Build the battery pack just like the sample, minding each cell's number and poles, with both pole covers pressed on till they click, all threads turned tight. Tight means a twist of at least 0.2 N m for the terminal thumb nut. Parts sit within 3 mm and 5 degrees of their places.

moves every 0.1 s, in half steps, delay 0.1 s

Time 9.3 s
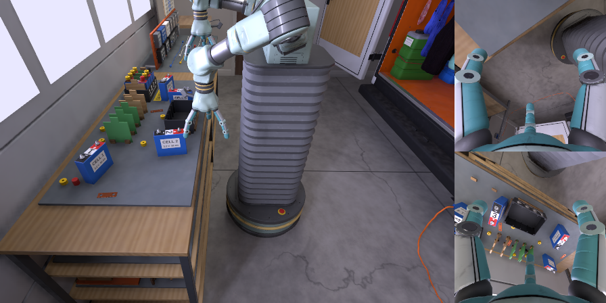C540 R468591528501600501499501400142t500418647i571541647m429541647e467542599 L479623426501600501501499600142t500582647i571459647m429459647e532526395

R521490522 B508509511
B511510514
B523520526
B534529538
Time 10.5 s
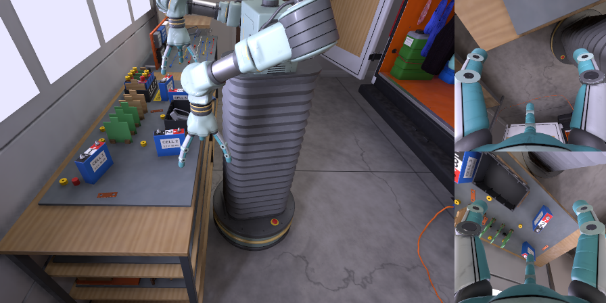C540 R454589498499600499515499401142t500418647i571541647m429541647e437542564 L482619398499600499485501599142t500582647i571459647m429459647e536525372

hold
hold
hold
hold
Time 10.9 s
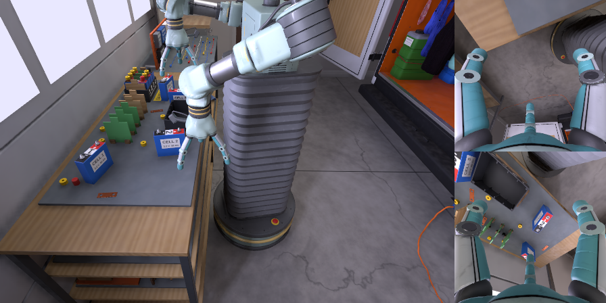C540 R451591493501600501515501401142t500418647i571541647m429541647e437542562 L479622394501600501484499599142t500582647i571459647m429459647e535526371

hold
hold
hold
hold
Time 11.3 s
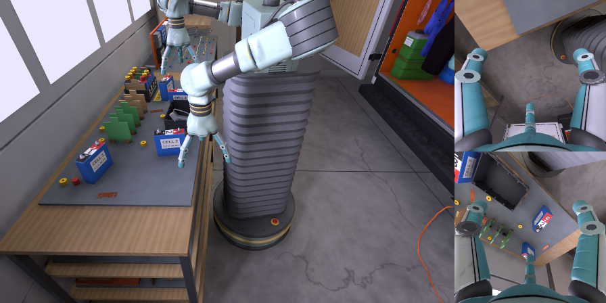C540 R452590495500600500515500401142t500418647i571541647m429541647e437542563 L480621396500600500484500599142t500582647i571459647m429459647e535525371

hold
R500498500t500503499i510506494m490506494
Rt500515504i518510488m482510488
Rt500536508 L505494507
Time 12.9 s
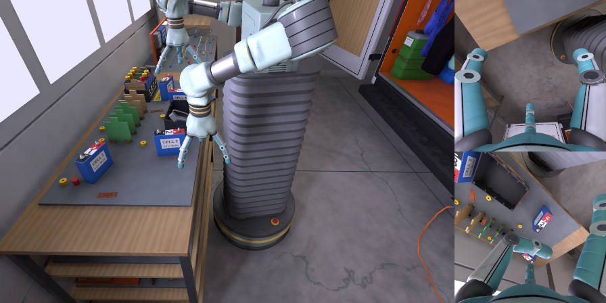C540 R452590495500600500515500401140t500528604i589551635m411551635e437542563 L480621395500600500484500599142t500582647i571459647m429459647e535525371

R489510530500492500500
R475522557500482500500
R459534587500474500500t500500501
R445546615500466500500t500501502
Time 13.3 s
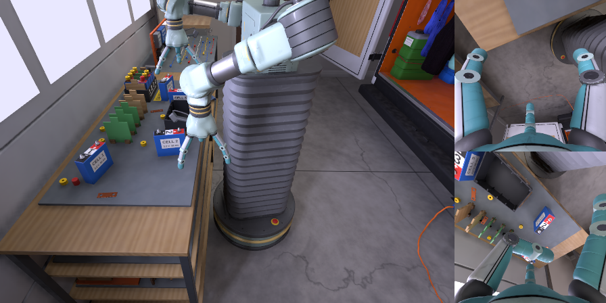C540 R449593501500600500523500403140t500528603i589551635m411551635e437543570 L480621395500600500484500599142t500582647i571459647m429459647e535525371

R436554633500460500500t500501502
R433558643500456500500t500501502
R433560646500454500500t500500501
R431560645499454502500
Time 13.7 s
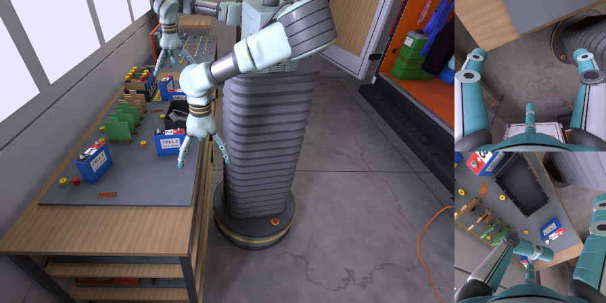C540 R438602522501600500544500410140t500529605i589551635m411551635e441547592 L480621396500600500484500599142t500582647i571459647m429459647e535525371

R431560645499454502500
R430560646499454502500
R429560648502454501500
R429560648502454501500
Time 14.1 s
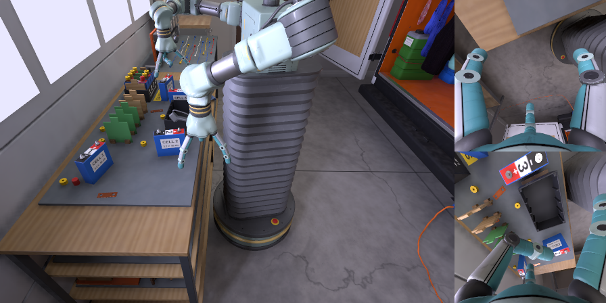C540 R427612545500600499565499424140t500529605i589551635m411551635e449551612 L480621395500600500484500599142t500582647i571459647m429459647e535525371

R429560648502454501500
R430560646500454500500
R430560646500454500500
R430560646500454503500
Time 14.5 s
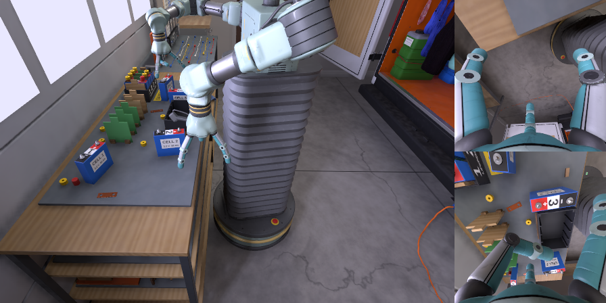C540 R415622568501600500582499442140t500529605i589551635m411551635e458554623 L480621396500600500484500599142t500582647i571459647m429459647e535525371

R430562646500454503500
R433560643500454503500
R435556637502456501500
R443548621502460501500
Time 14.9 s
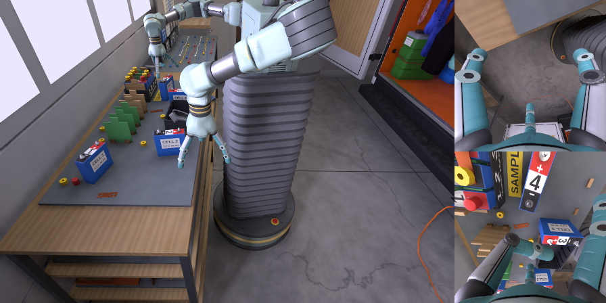C540 R404632590501600499593499464140t500529605i589551635m411551635e462558628 L480621396500600500484500599142t500582647i571459647m429459647e535525371

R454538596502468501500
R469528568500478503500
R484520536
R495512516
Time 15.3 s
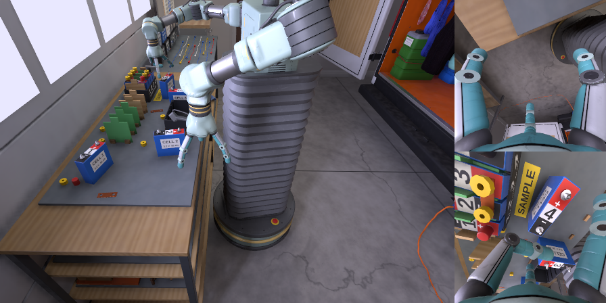C540 R397638603500600500597500478140t500529605i589551635m411551635e462560628 L480621396500600500484500599142t500582647i571459647m429459647e535525371

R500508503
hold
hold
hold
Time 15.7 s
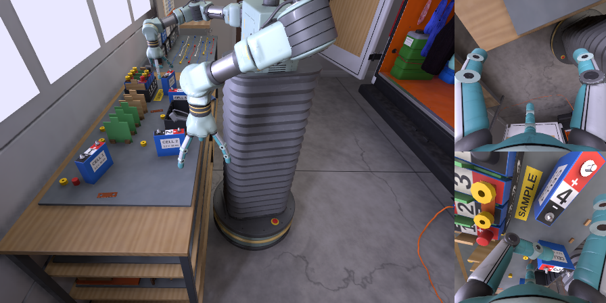C540 R397639604500600500598500478140t500529605i589551635m411551635e462561627 L480621396500600500484500599142t500582647i571459647m429459647e535525371

hold
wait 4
R504496518
R505494539
R505492571
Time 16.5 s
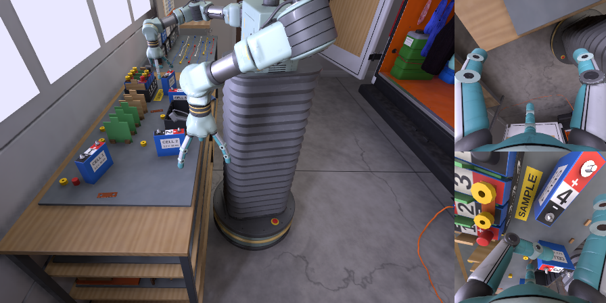C540 R397639605500600500598500478140t500529605i589551635m411551635e462561628 L480621396500600500484500599142t500582647i571459647m429459647e535525371

R506490589
R506490592
R505490578501500498500
R506496551
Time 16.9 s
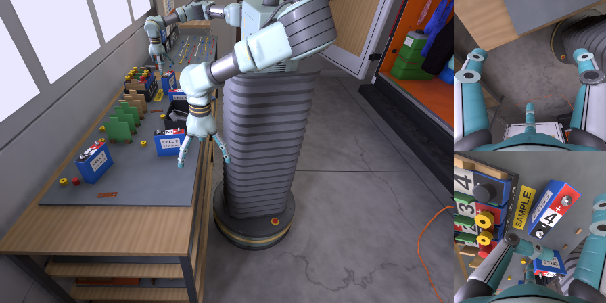C540 R398638620500600500598500478140t500529605i589551635m411551635e465561631 L480621396500600500484500599142t500582647i571459647m429459647e535525371

R503502525
R504506508
hold
R501502498
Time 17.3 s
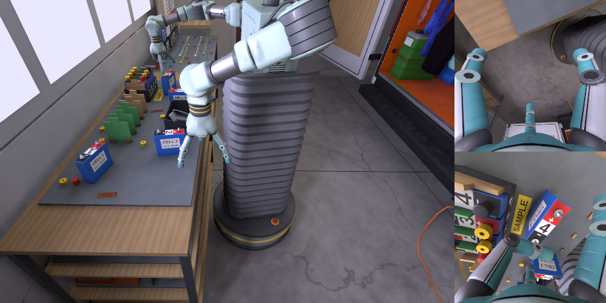C540 R398639622501600500598499478140t500529605i589551635m411551635e466561631 L480621396500600500484500599142t500582647i571459647m429459647e535525371

hold
hold
hold
R503512500499498502500
R503528500
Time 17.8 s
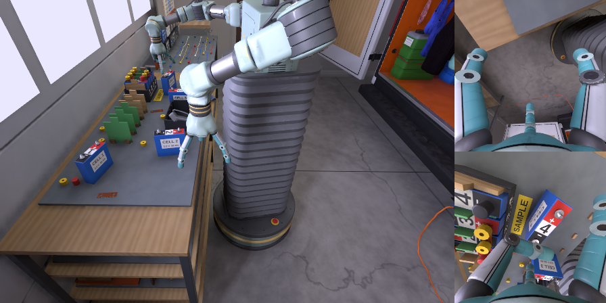C540 R398639622501600500598500478140t500529605i589551635m411551635e465562631 L480621396500600500484500599142t500582647i571459647m429459647e535525371

R503544500
R503550500
R501548498
R503542500
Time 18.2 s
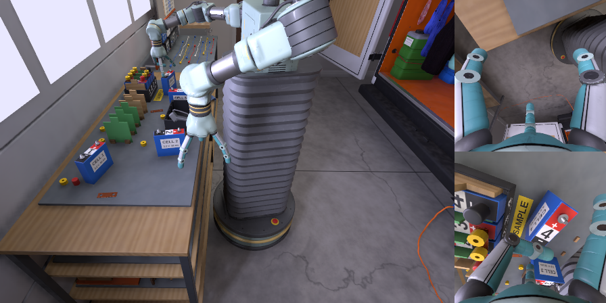C540 R398646622500600500598500479140t500529605i589551635m411551635e465565630 L480621396500600500484500599142t500582647i571459647m429459647e535525371

R503528500
hold
hold
hold
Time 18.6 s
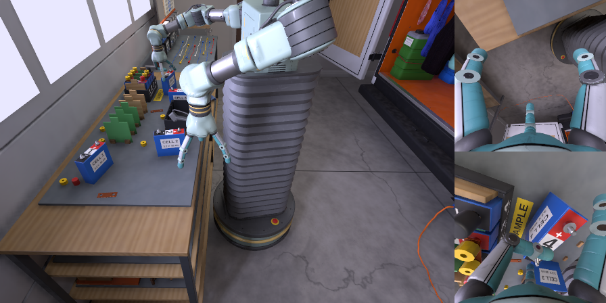C540 R398651622500600500598500479140t500529605i589551635m411551635e464567629 L480621396500600500484500599142t500582647i571459647m429459647e535525371

hold
Ri489494507m511494507
Ri486492509m514492509
Ri486492508m514492508
Ri488493505m512493505
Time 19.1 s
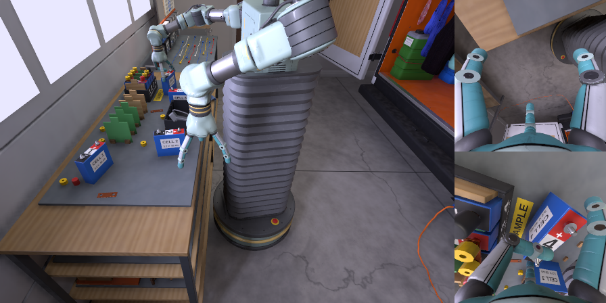C540 R398651622500600500598500479122t500529605i577545643m423545643e464567629 L480621396500600500484500599142t500582647i571459647m429459647e535525371

Ri491494503m510494503
Ri491495502m510494502
Rt500499498i488493503m512493503
Rt500499497i485493504m517492504
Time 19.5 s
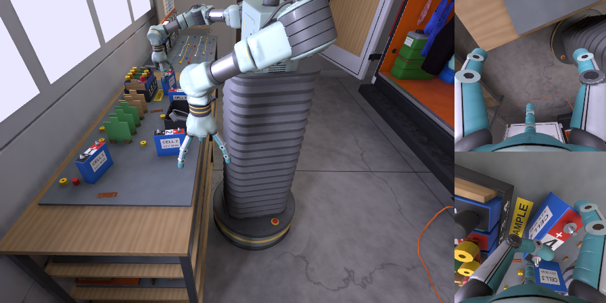C540 R398651622500600500598500479112t500529605i571540644m428539644e464568629 L480621396500600500484500599142t500582647i571459647m429459647e535525371

Rt500499496i480492505m522491505
Rt500499496i475492505m525491505
Rm524492505
Rm524493505
hold
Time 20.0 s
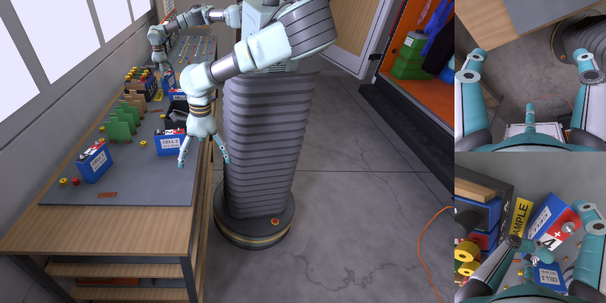C540 R398651622500600500598500479108t500528600i570537645m429536644e464567629 L480621396500600500484500599142t500582647i571459647m429459647e535525371

hold
R502476501
R502452501
R502414501
R504376495499498502500e509436515
R511346483500492500500
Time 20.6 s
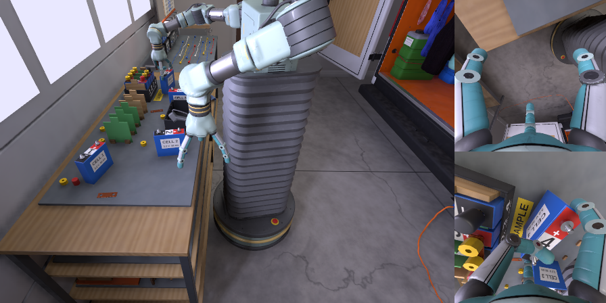C540 R397645622499600500598501479107t500528600i570534645m430534645e466563632 L479621396500600500484500599142t500582647i571459647m429459647e535525371

R519340469500484500500
R528352448500472497500
R536378432500462497500
R543406419500456497500
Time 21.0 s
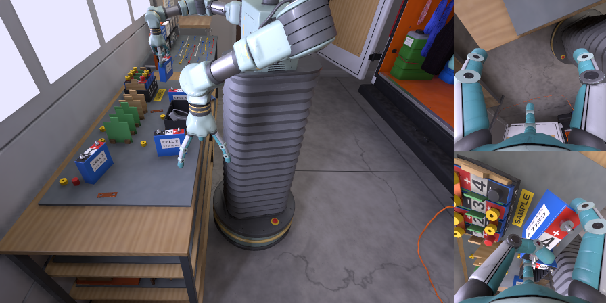C540 R400622618498600500599502488106t500527600i570534645m430534645e470552635 L480621396500600500484500599142t500582647i571459647m429459647e535525371

R545432414500452497500
R547454412500450497500
R547468412501448496500
R548478410500448497500
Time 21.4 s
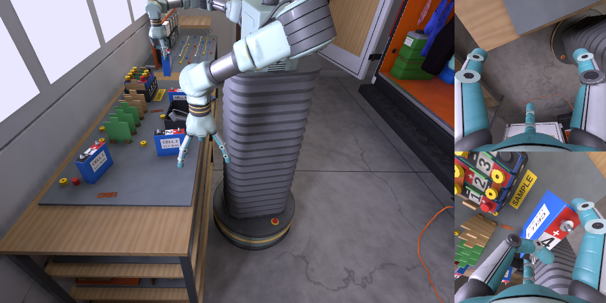C540 R406613605498600500599502514107t500528600i570534645m430534645e471548636 L480621396500600500484500599142t500582647i571459647m429459647e535525371

R548482410500448497500
R546484409500450497500
R546484409501450498500
R545486411501450498500
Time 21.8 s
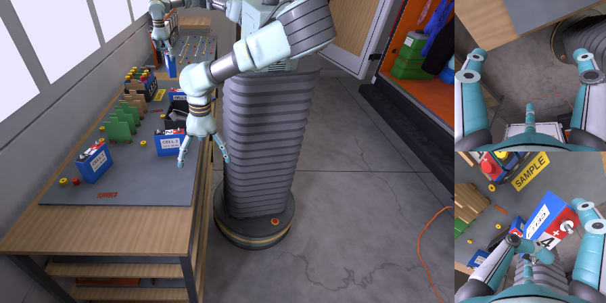C540 R413611591499600500591501542107t500528600i570534645m430534645e469547634 L480621396500600500484500599142t500582647i571459647m429459647e535525371

R547486412501450498500
R547486412501448496500e466482466
R548486413501450496500e463482460
R547484412502448497500e463482460
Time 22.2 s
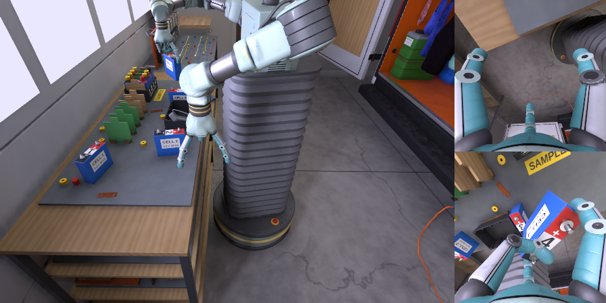C540 R420611575499600500574501568106t500527600i570534645m429534645e465545630 L480621396500600500484500599142t500582647i571459647m429459647e535525371

R547484412501450498500e461484456
R547484412501448498500e459482452
R547486412501450498500e457482448
R547488412501450498500e455486444
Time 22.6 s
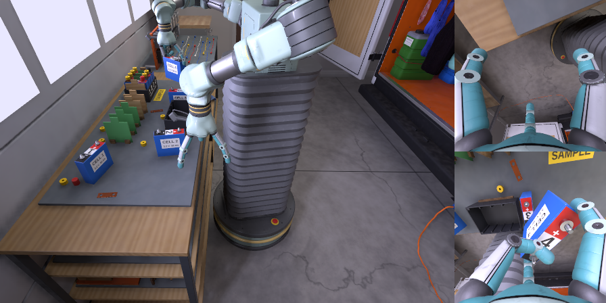C540 R427610561499600500552501585106t500528600i570534645m430534645e460543624 L480621396500600500484500599142t500582647i571459647m429459647e535525371

R547490412501450498500e454484438
R545498414501448498500e454488436
R547506415501448498500e453492430
R547522415501450498500e452504426
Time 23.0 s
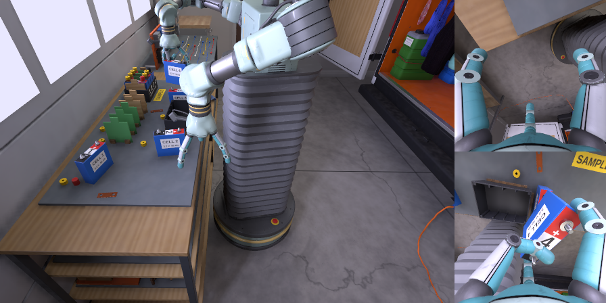C540 R433610549499600499530501595106t500528600i570534645m430534645e453542615 L480621396500600500484500599142t500582647i571459647m429459647e535525371

R546540419501454498500e451520423
R537556437501464498500e458534434
R525562459501474498500e468538450
R513550480e481530469
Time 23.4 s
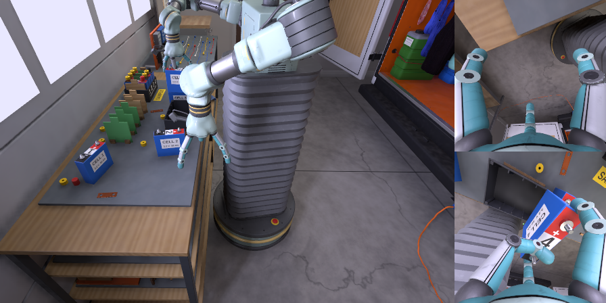C540 R439617536500600499506501600106t500527600i570534645m429534645e446546605 L480621395500600500484500599142t500582647i571459647m429459647e535525371

R507532495e489520479
R504512501502498501500e494510488
R503500502e496502489
Re498496493
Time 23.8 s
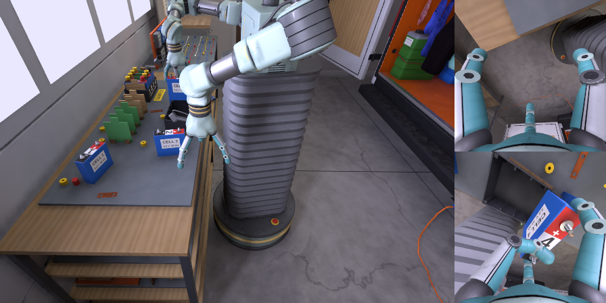C540 R440624535500600499502501600106t500528600i570534645m429534645e445549604 L480621395500600500484500599142t500582647i571459647m429459647e535525371

hold
hold
hold
hold
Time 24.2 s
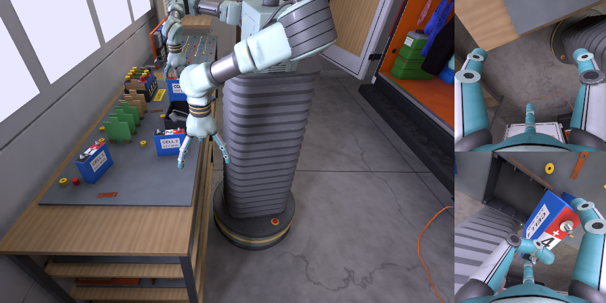C540 R440624535500600499502501600106t500528600i570534645m429534645e445549604 L480621395500600500484500599142t500582647i571459647m429459647e535526371

hold
R502492501504500501500
hold
R502498504
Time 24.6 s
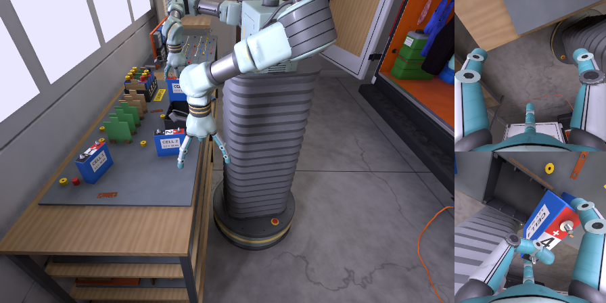C540 R440624535500600500502500600106t500527600i570534645m429534645e445549603 L480621395500600500484500599142t500582647i571459647m429459647e535526371

R502506507503500500500
R503514510
R504518508
R503514505
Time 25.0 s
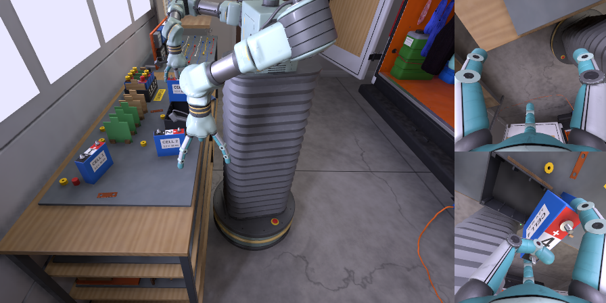C540 R440627535500600500502500600106t500527600i570534645m429534645e445551604 L480621395500600500484500599142t500582647i571459647m429459647e535526371

R502506501503500500500
R502498501
hold
hold
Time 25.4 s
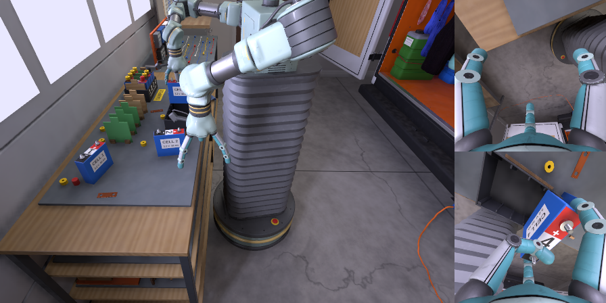C540 R440629536501600500502500600106t500528600i570534645m429534645e445552603 L480621395500600500484500599142t500582647i571459647m429459647e535526371

hold
hold
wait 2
R502490504
hold
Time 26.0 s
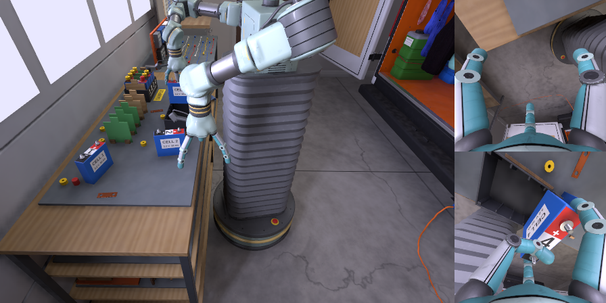C540 R440629536501600500502500600106t500527600i570534645m429534645e445552604 L480621395500600500484500599142t500582647i571459647m429459647e535526371

hold
hold
hold
hold
